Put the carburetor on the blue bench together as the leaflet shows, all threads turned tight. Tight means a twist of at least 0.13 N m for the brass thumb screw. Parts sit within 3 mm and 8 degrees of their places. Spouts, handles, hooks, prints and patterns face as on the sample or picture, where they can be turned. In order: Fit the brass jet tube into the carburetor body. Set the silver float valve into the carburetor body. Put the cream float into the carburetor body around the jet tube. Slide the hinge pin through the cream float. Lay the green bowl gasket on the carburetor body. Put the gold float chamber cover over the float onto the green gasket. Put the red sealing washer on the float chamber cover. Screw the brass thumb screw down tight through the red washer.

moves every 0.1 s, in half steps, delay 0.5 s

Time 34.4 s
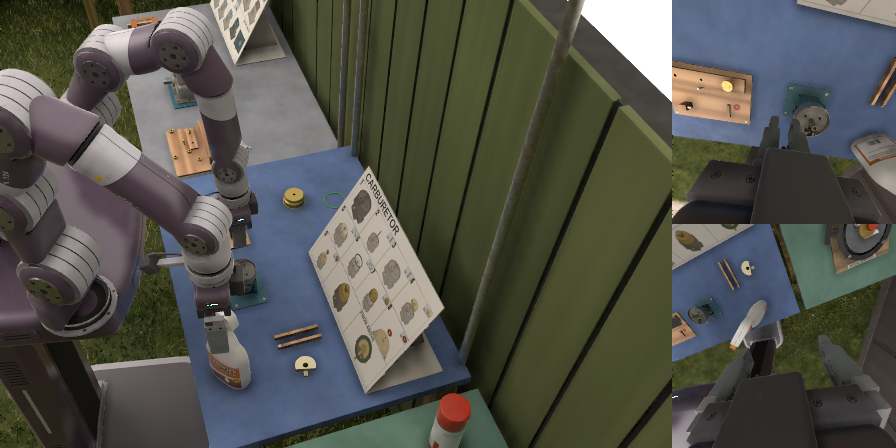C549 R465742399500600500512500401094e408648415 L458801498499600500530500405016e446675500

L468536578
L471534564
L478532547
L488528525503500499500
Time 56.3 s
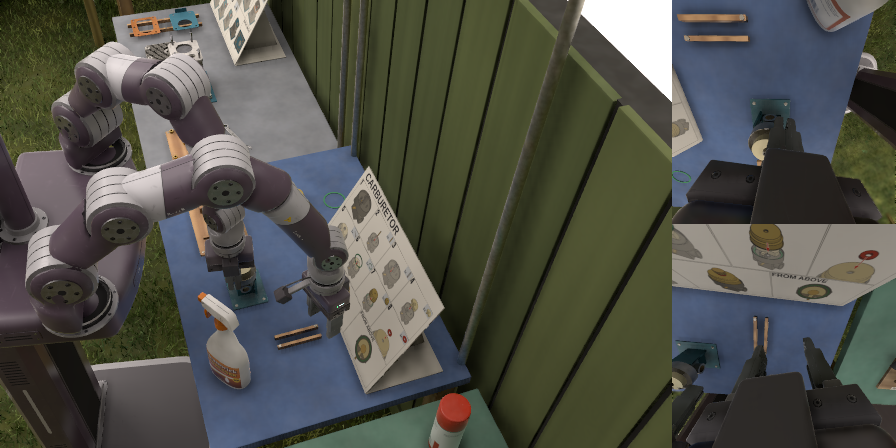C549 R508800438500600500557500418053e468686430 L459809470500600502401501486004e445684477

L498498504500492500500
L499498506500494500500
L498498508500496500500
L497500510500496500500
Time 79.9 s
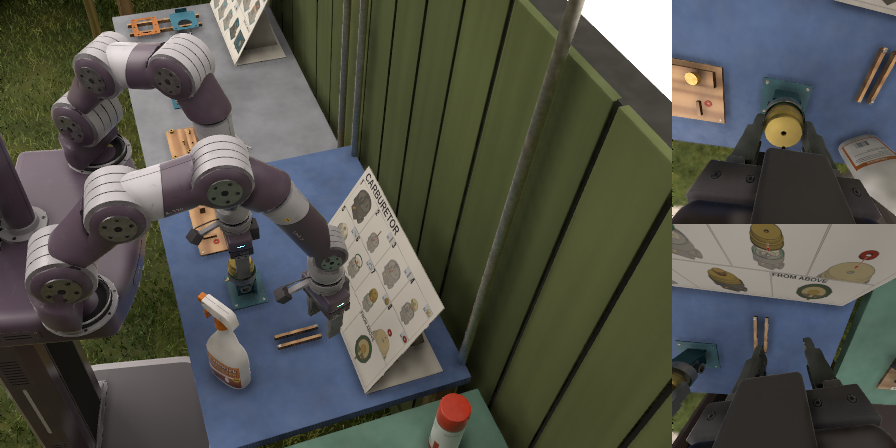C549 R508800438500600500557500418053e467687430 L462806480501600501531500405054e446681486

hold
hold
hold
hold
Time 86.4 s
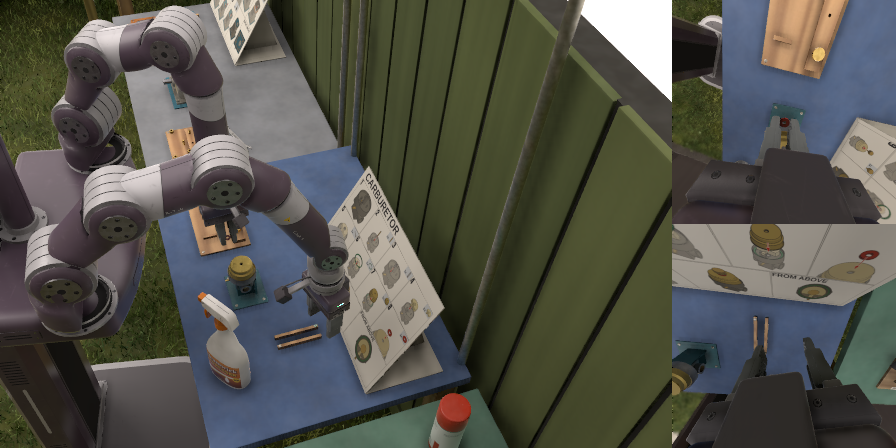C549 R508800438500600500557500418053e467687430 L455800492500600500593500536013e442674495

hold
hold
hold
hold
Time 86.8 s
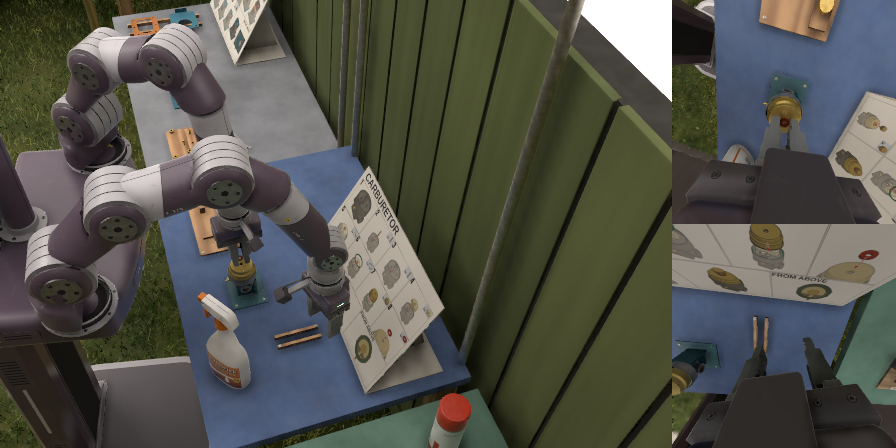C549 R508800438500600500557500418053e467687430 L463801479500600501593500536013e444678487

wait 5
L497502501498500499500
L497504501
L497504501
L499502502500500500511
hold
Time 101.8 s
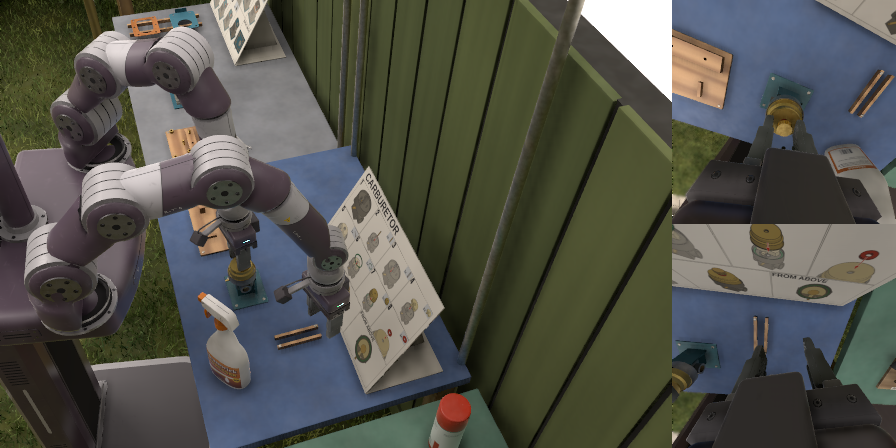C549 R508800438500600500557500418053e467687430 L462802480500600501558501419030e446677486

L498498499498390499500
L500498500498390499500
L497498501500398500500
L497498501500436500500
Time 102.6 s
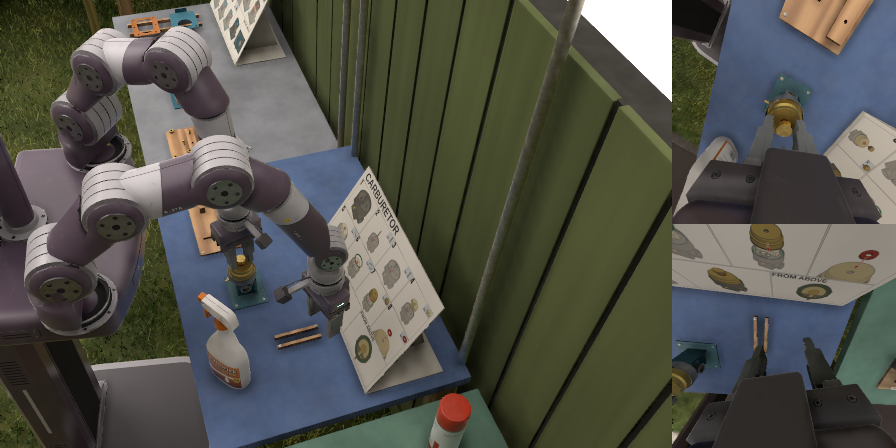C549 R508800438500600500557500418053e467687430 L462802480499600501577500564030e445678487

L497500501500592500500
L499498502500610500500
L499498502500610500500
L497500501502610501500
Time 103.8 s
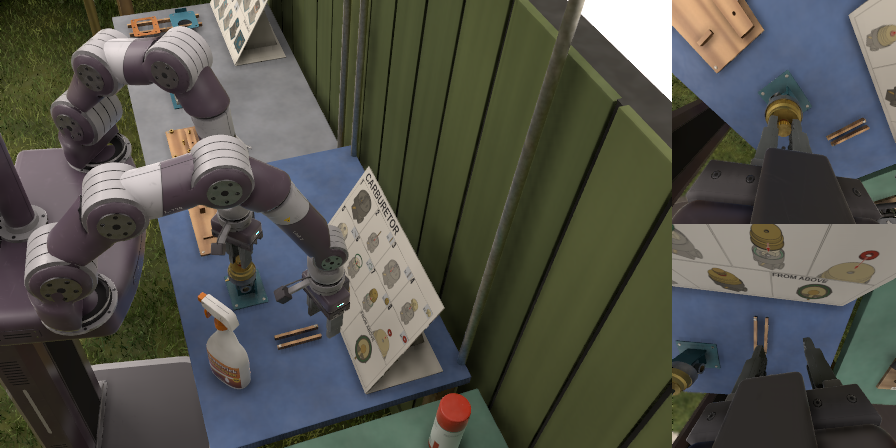C549 R508800438500600500557500418053e467687430 L462802480500600501577501436019e445678487

L497500501502610501500
L497500501502610501500
L497500501502610501500
L497500501502612501500
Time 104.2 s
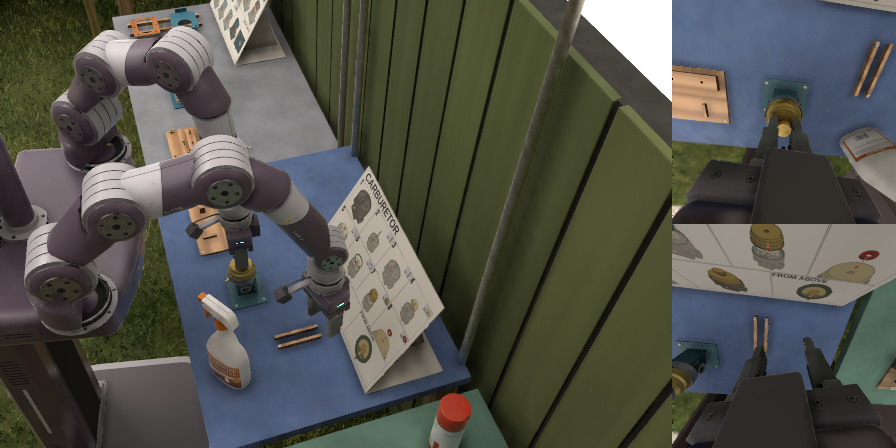C549 R508800438500600500557500418053e467687430 L462802480500600500515501401019e446677487

L498500499502612501500
L498500499500610500500
L496500498500610500500
L496500498500610500500
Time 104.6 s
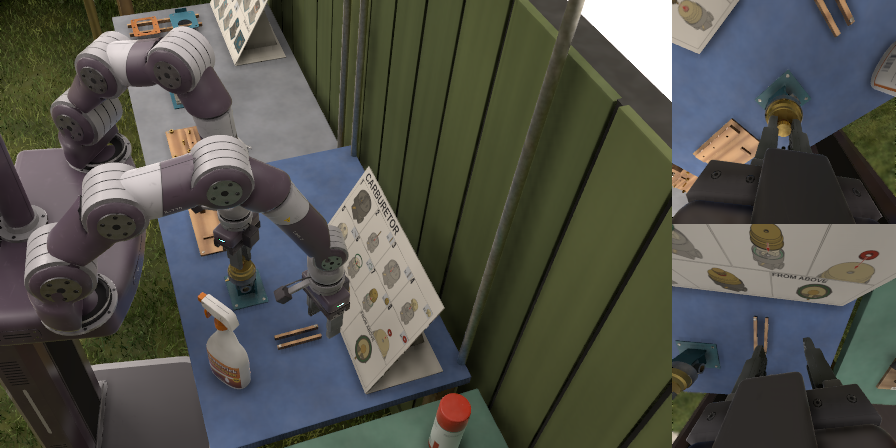C549 R508800438500600500557500418053e467687430 L462802480499600501430500429019e446677486

L496500498500610500500
L496500500500610500500
L496500500500610500500
L496500500502610501500
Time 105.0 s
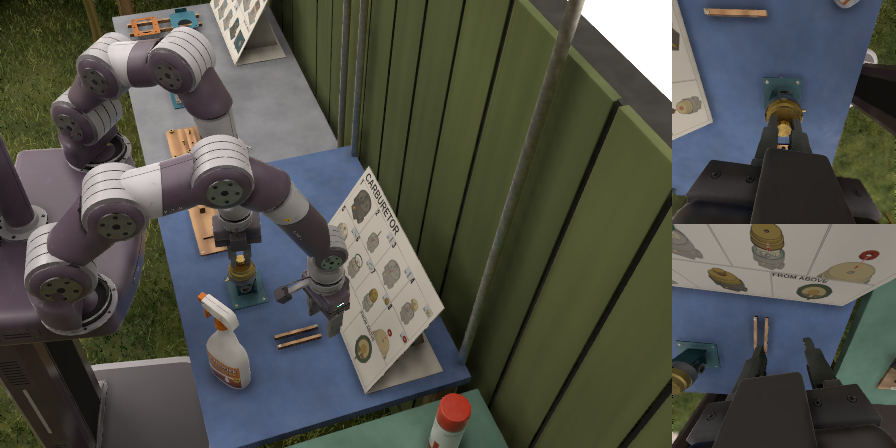C549 R508800438500600500557500418053e467687430 L462802480499600501400499494019e446677486

L496500500502610501500
L496500500502610501500
L496500500502602501500
L496500500502564501500
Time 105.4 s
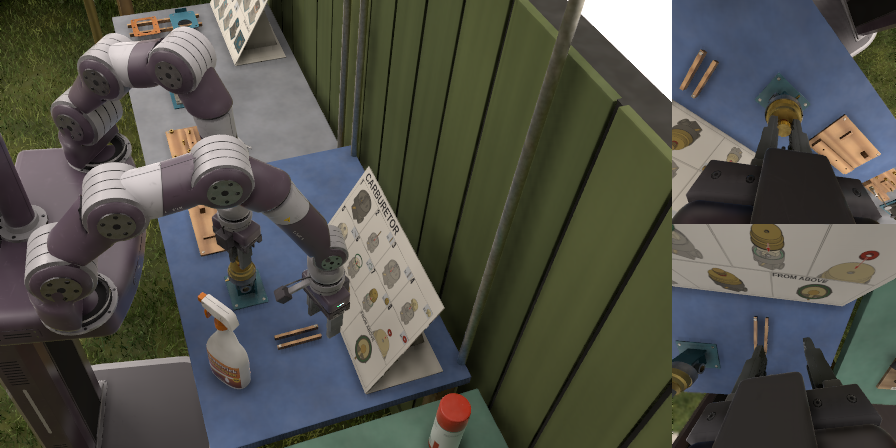C549 R508800438500600500557500418053e467687430 L462802480500600501429499570019e447677486

L496500500499516502511
L496500500499458502500
L498500499500412500500
L498498499501392498500
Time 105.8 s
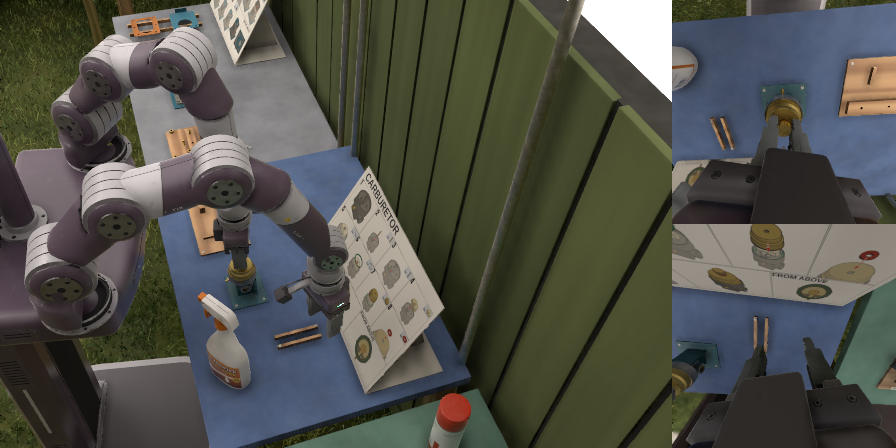C549 R508800438500600500557500418053e467687430 L462802480500600501503499600019e447677486

L500498500501388498500
L500498500500390500500
L500498500498388499500
L497500501498388499500
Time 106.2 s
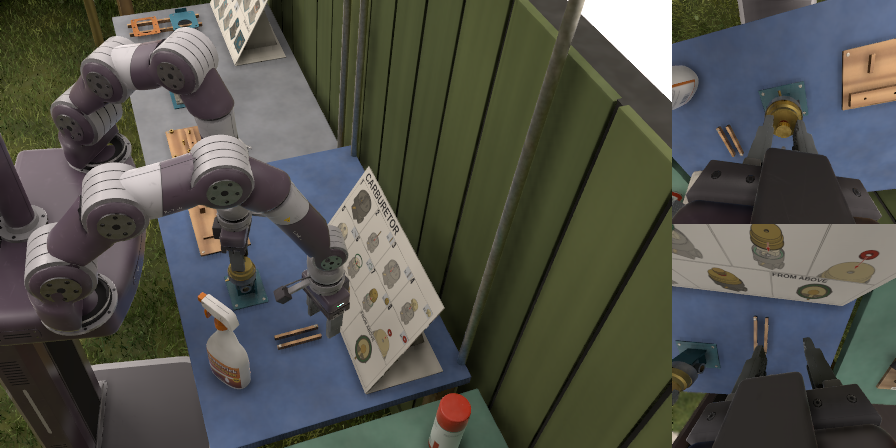C549 R508800438500600500557500418053e467687430 L462803480499600501489499599030e447677486

L497498501500390500500
L499498502500390500500
L499498502501390498500
L498498499501390498500
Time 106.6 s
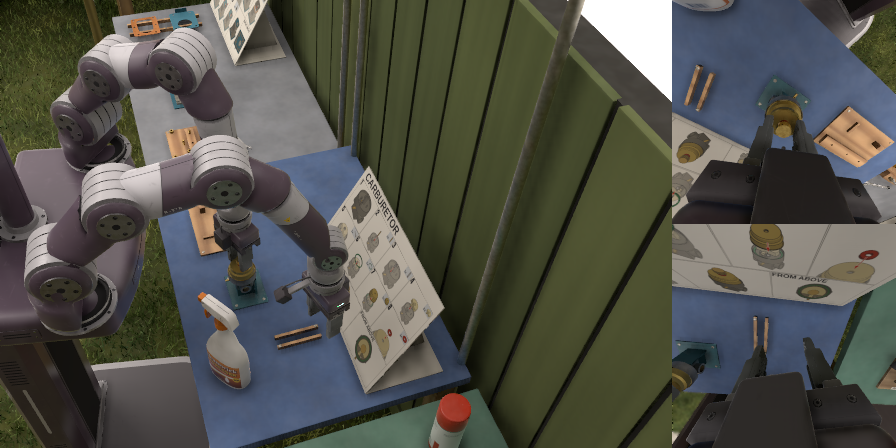C549 R508800438500600500557500418053e467687430 L462802480499600501418499558030e447677486

L498498499498388499500
L497500501498388499500
L499500502500388500500
L497498501500390500500
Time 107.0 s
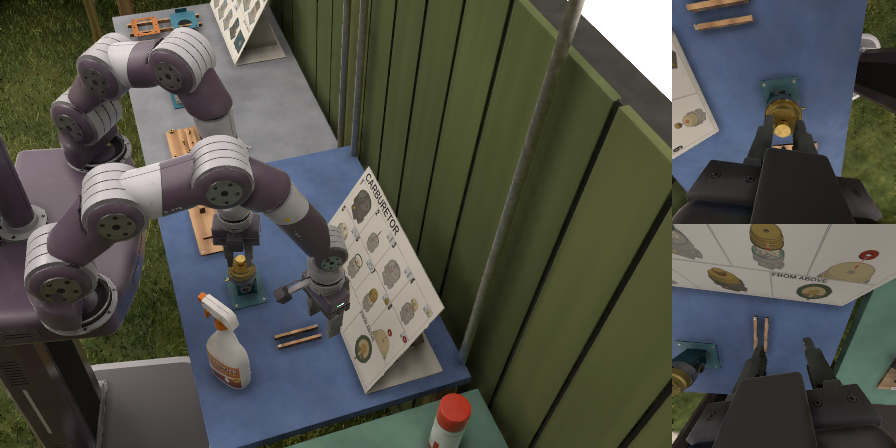C549 R508800438500600500557500418053e467687430 L462802480500600501402500479030e446678486

L497498501498390499500
L497498501498390499500
L499498502500388500500
L500498500501390498500
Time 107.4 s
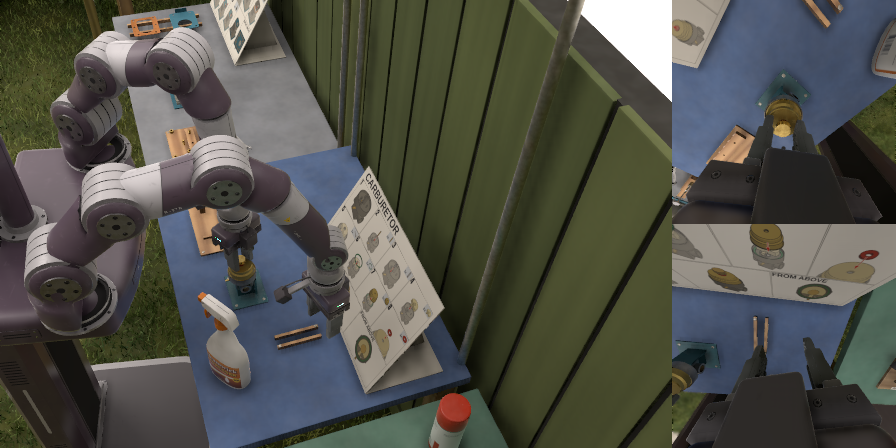C549 R508800438500600500557500418053e467687430 L462803480500600501442501419030e446678486

L498500499501390498500
L496500500498388499500
L497498501498390499500
L499498502498390499500
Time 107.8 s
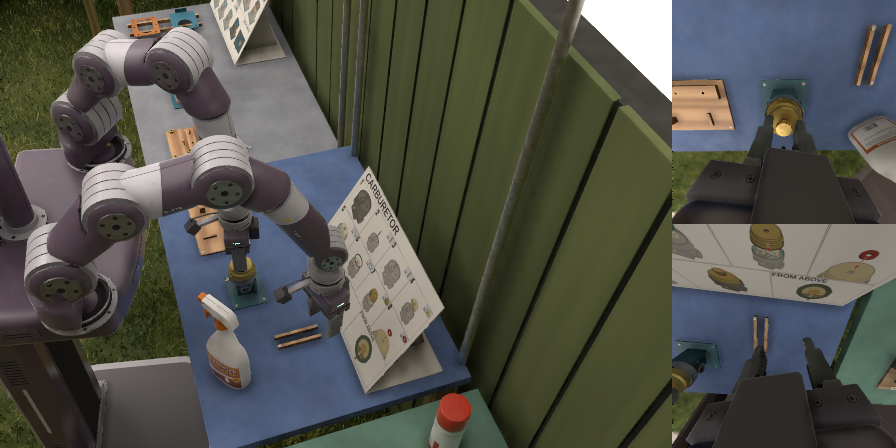C549 R508800438500600500557500418053e467687430 L462802480499600501532501405030e445678487

L497498501500390500500
L497498501501390498500
L498498499501390498500
L498498499498388499500
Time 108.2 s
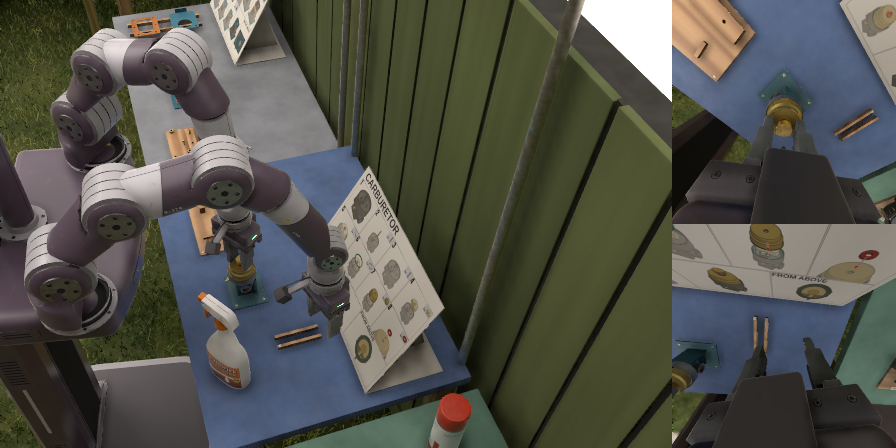C549 R508800438500600500557500418053e467687430 L462803480499600501592501460030e445678487

L497498501498396499500
L497500501500436500500
L498500499500478500500
hold
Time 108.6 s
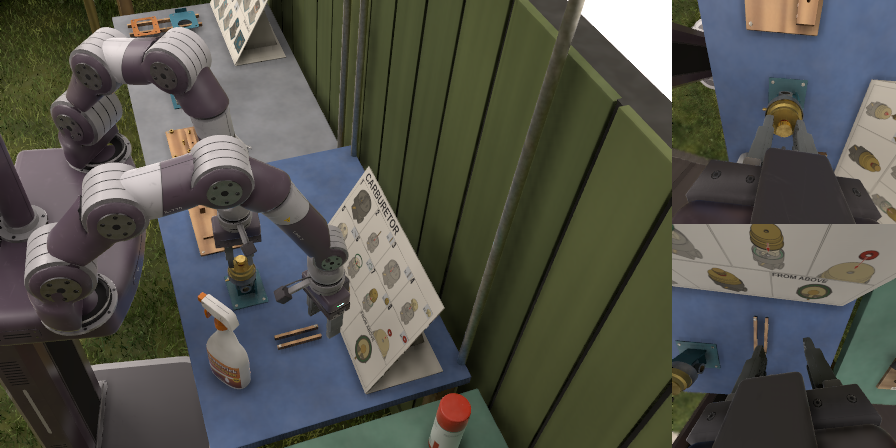C549 R508800438500600500557500418053e467687430 L462802480500600501595500530030e444678487

hold
hold
hold
L498498504
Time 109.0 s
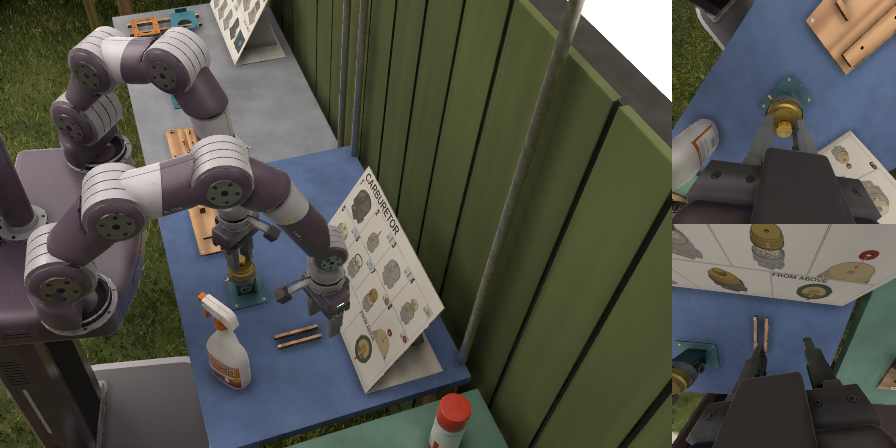C549 R508800438500600500557500418053e467687430 L462803480499600501561500580030e444678487

hold
L497498501
hold
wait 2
L499498502500546500470
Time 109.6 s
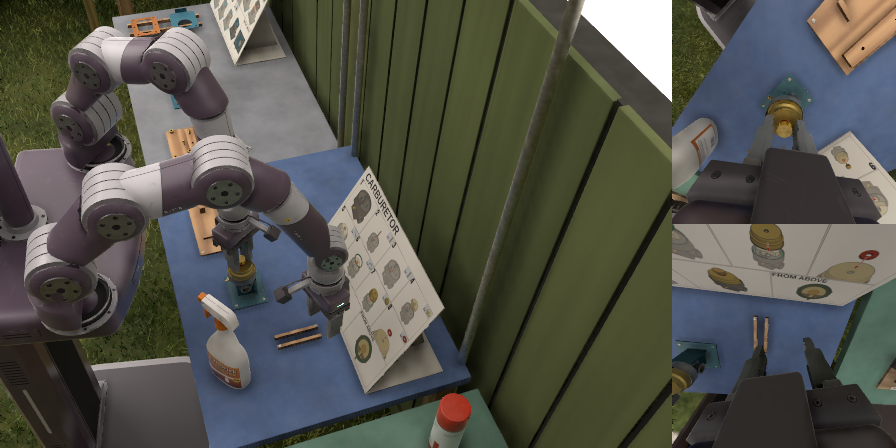C549 R508800438500600500557500418053e467687430 L462802480499600501561500579030e444678487

L499498502500592500500
L497500501500610500500
L496500500502612501500
L496500500502610501500
L496500500500610500500
L496500500500610500500
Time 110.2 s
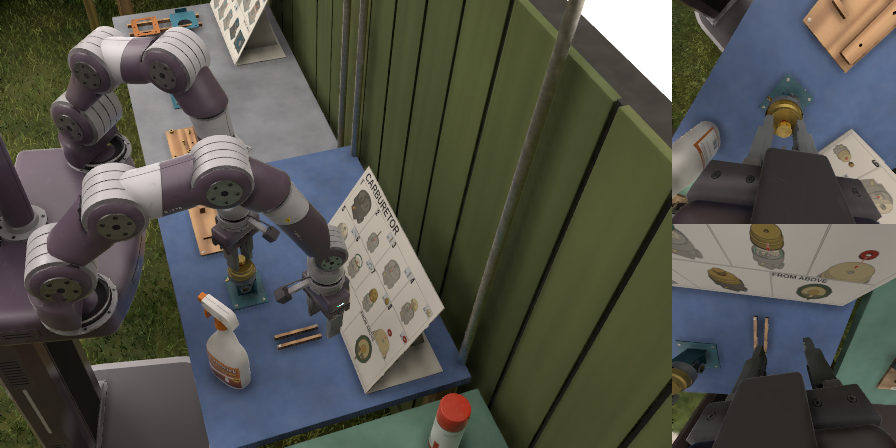C549 R508800438500600500557500418053e467687430 L462802480499600501571500570028e444678487

L496500500502610501500
L496500500502610501500
L496500500501612503500
L496500500501612503500
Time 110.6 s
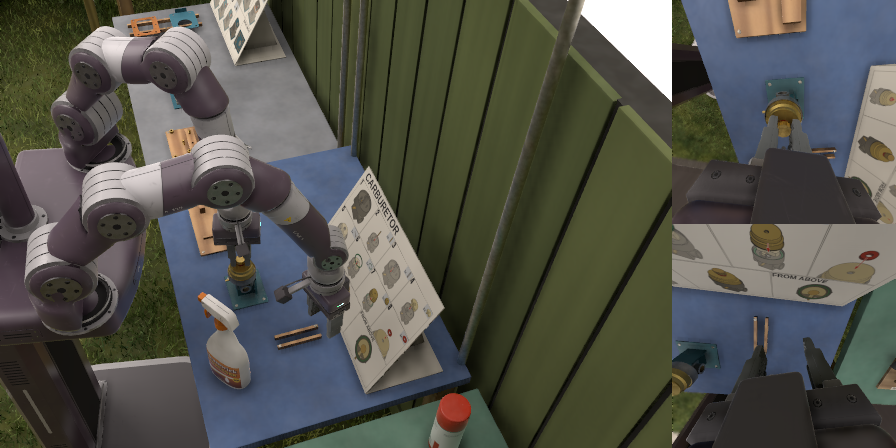C549 R508800438500600500557500418053e467687430 L462802480500600501599501485019e444678487

L495500502502610501500
L495500502502610501500
L495500502502610501500
L495500502501610503500
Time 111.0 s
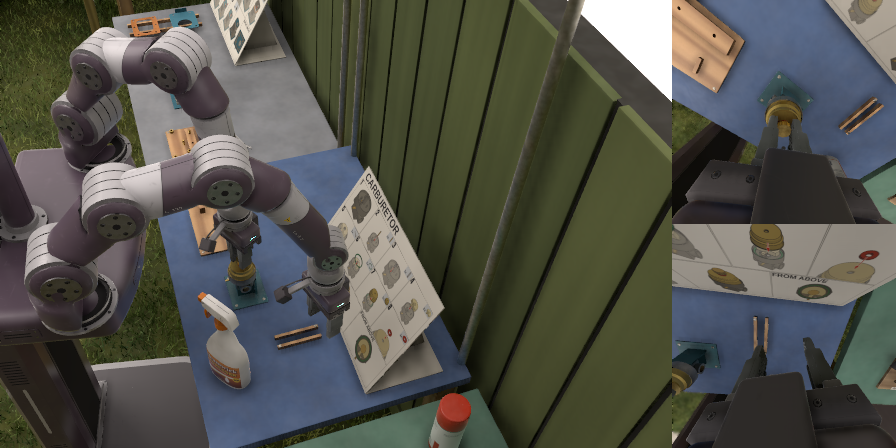C549 R508800438500600500557500418053e467687430 L462802480500600501564501423019e444678487

L495500502504612502500
L495500502504612502500
L495500502502610501500
L495500502502612501500
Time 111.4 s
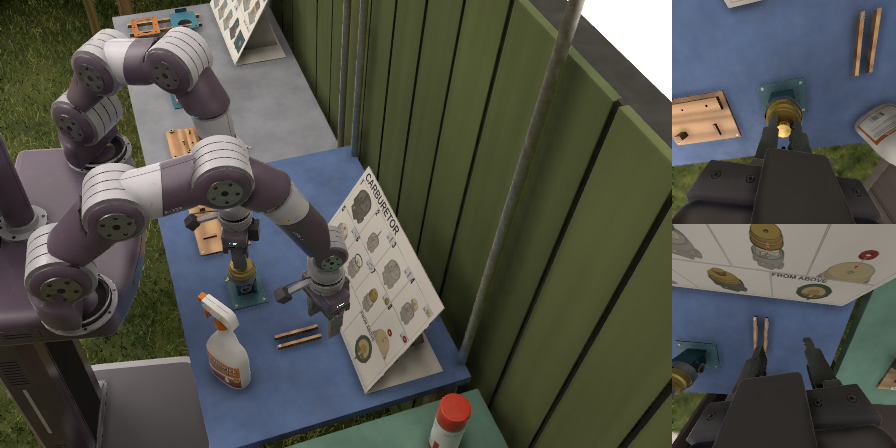C549 R508800438500600500557500418053e467687430 L462802480500600500475501403019e445678487

L496500503502610501500
L496500503502610501500
L496500503502610501500
L496500503501610503500
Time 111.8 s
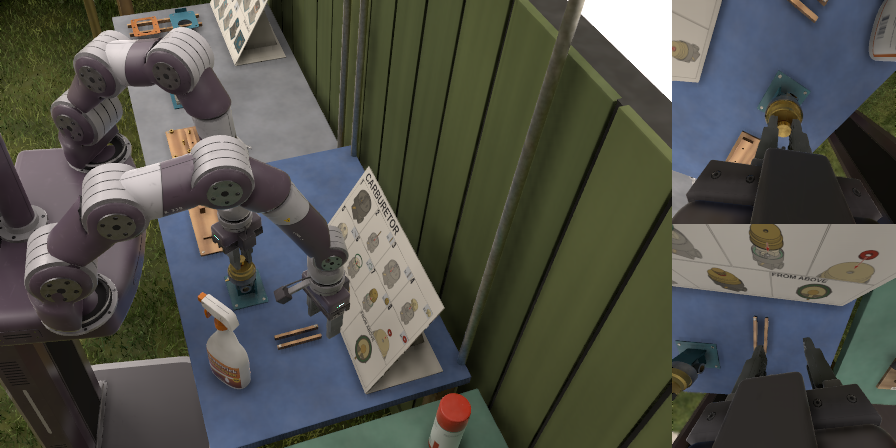C549 R508800438500600500557500418053e467687430 L462802480500600501412500453019e446678486

L496500503501610503500
L496500503502612501500
L496500503500612500500
L497500501500610500500
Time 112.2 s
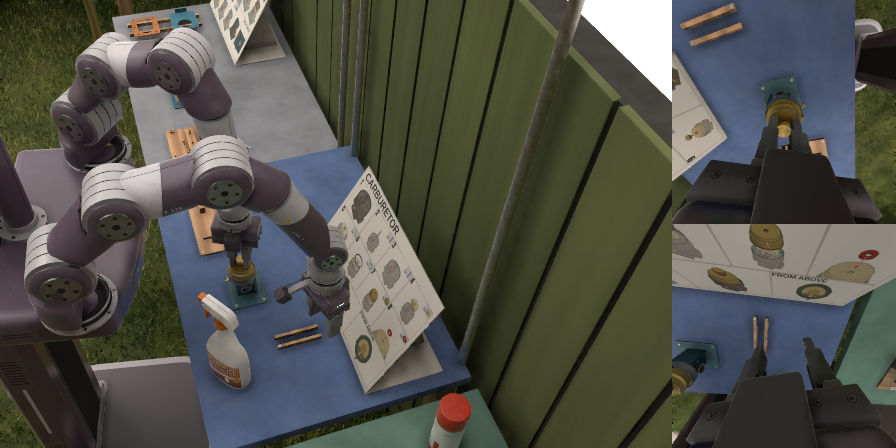C549 R508800438500600500557500418053e467687430 L462802480500600501406500534019e446677486

L497502501502602501500
L497502501502564501500
L497500501500516500511
L497500501500458500500
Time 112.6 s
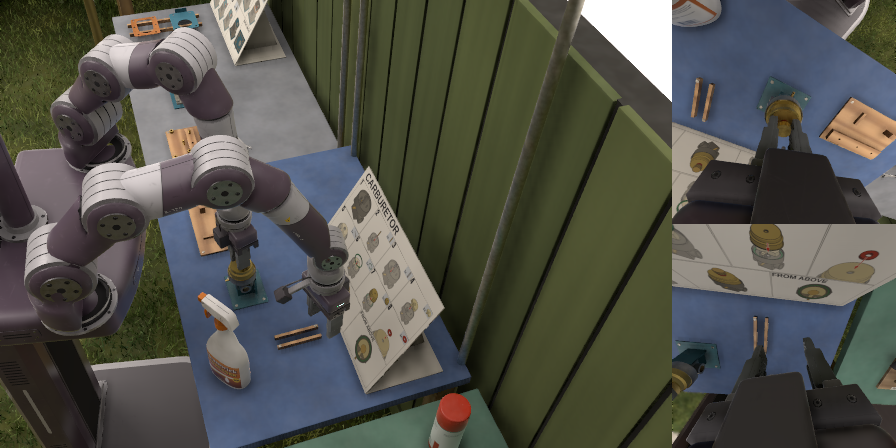C549 R508800438500600500557500418053e467687430 L462802480500600501463499593019e447677486

L498500499500410500500
L498498499500390500500
L497498501498388499500
L499498502498390499500
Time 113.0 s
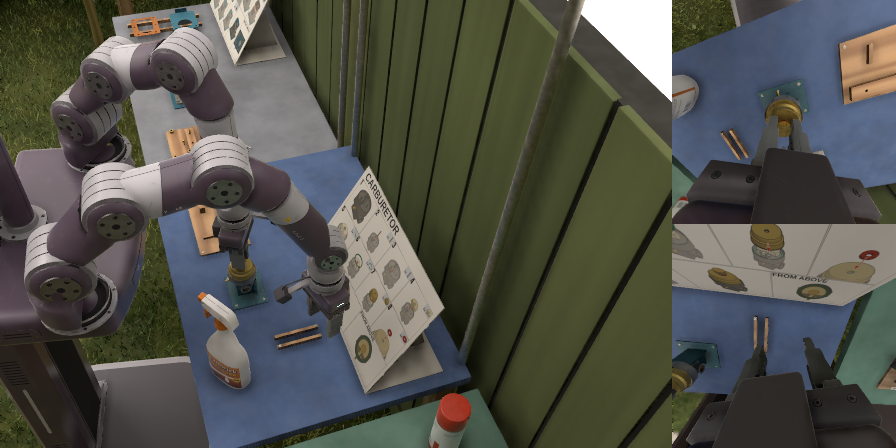C549 R508800438500600500557500418053e467687430 L462802480500600501520499598021e448677485

L500498500500390500500
L498500499500388500500
L498500499501390498500
L499498502501390498500
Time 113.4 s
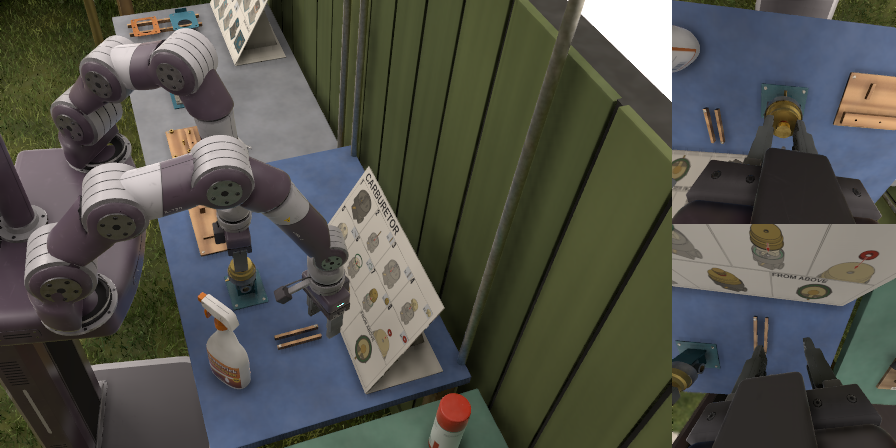C549 R508800438500600500557500418053e467687430 L462803480499600501467499594030e447678485

L499498502500388500500
L497498501498388499500
L497498501498390499500
L499498502500390500500
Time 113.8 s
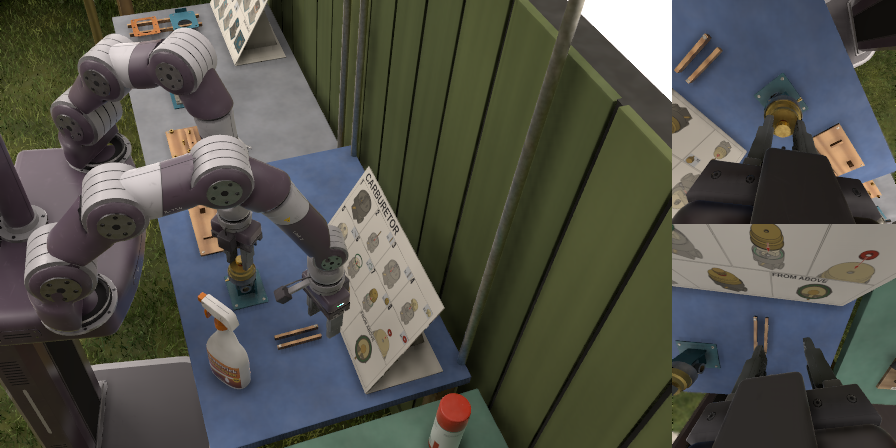C549 R508800438500600500557500418053e467687430 L462803480499600501408499539030e447678486

L499498502500390500500
L497500501500390500500
L498500499499388497500
L498498499499388497500
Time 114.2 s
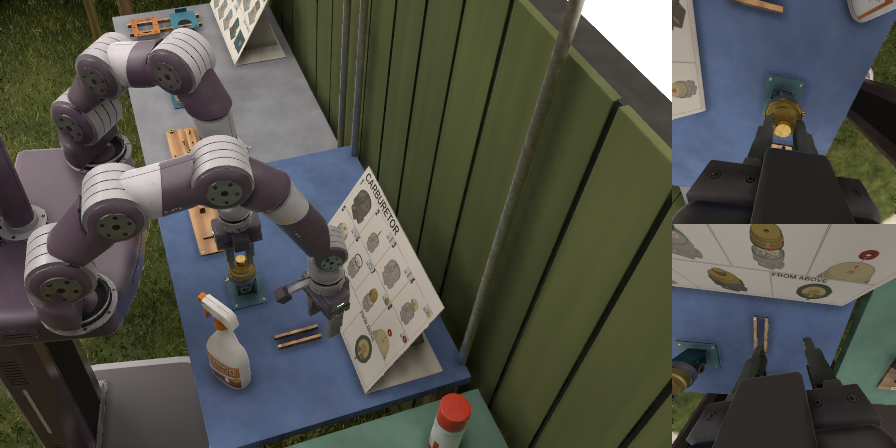C549 R508800438500600500557500418053e467687430 L462803480500600501414500449030e446678486

L497498501498390499500
L497498501500390500500
L497498501500390500500
L497498501498390499500
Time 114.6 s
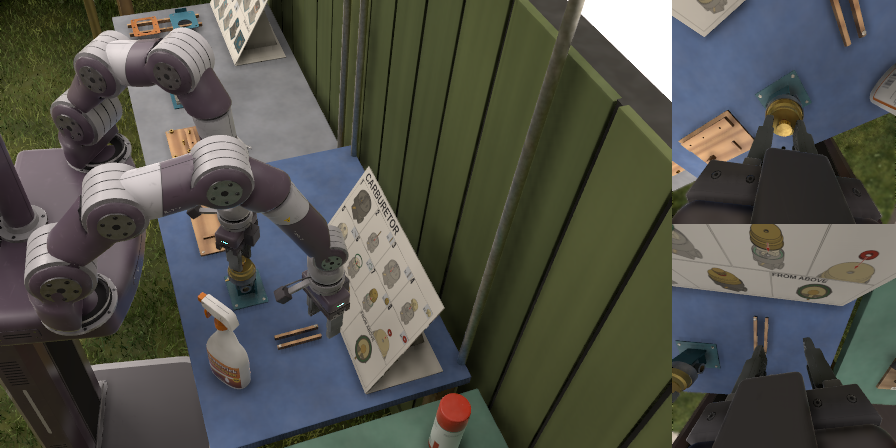C549 R508800438500600500557500418053e467687430 L462803480499600501470501405030e446678486

L497498501498388499500
L497500501500390500500
L498500499501390498500
L498498499501390498500
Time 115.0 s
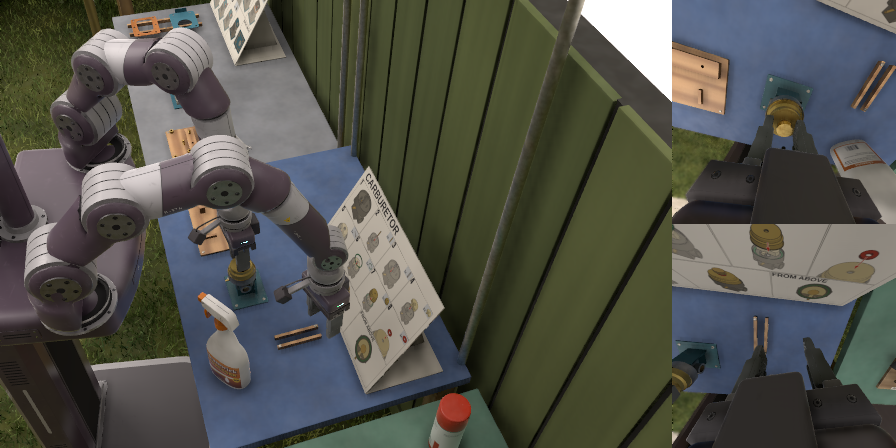C549 R508800438500600500557500418053e467687430 L462803480499600501560502420030e445678487

L498498499498388499500
L497498501498388499500
L499498502501398498500
L499498502501436498500
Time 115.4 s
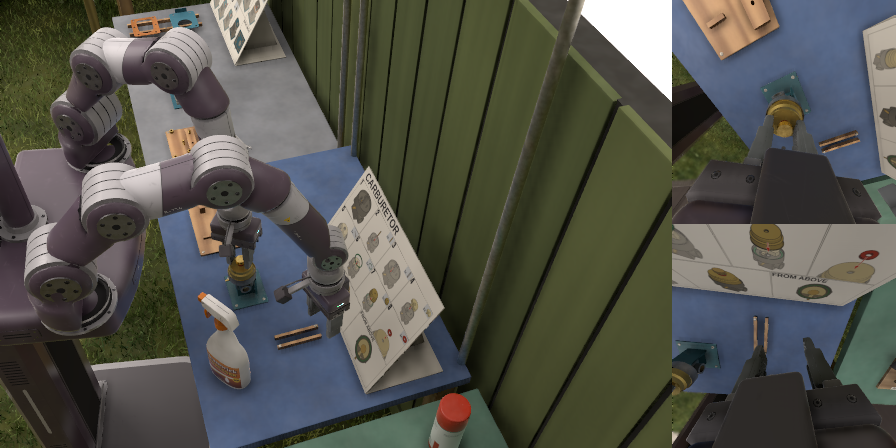C549 R508800438500600500557500418053e467687430 L462803480499600501598501480030e445678487

L498498499500478500500
hold
L497500501
L497500501500508500470
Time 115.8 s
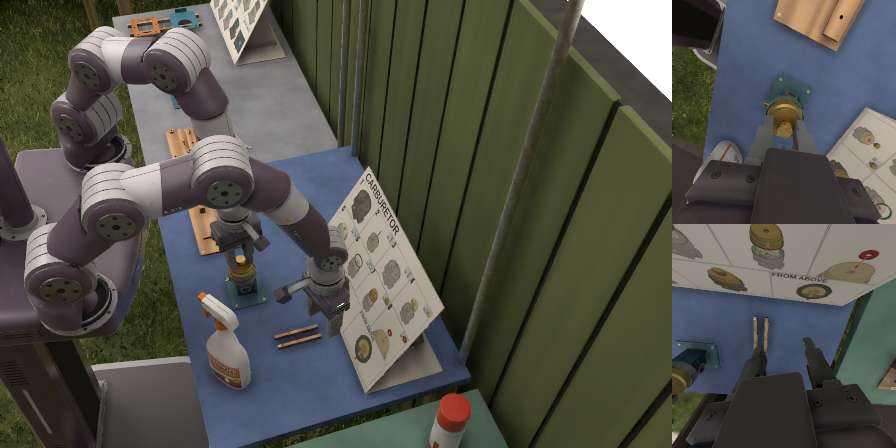C549 R508800438500600500557500418053e467687430 L462803480499600501574500567030e444678487

L497498501500546500500
L499498502500588500500
L497498501500608500500
L497498501500610500500
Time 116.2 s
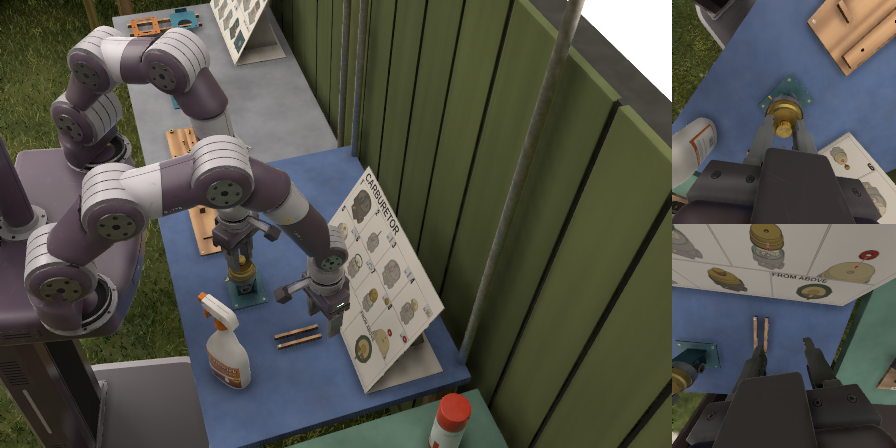C549 R508800438500600500557500418053e467687430 L462803480499600501560499580030e444679487

L496498500500610500500
L496498500502610501500
L496498500502612501500
L496498500502610501500
